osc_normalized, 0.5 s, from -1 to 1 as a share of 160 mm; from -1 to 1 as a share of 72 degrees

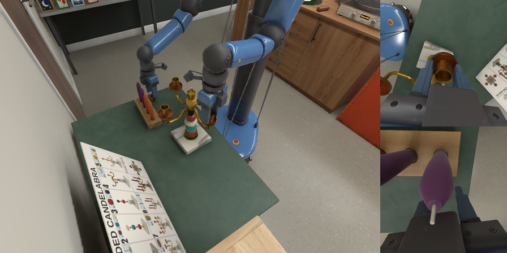R 516 -207 801, 0 0 -100, -6 -100 0, 43. L 567 241 1003, 0 0 -100, 100 7 0, 39. Base. Camera 950 536 1519, -44 -46 -77, -72 69 0

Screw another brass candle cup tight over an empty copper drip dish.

[0.000, 0.000, 0.000, 0.000, 0.000, 0.000, 0.08, 0.003, 0.000, 0.002, 0.000, 0.002, 0.776, 0.17, 0.000, 0.000, 0.000]
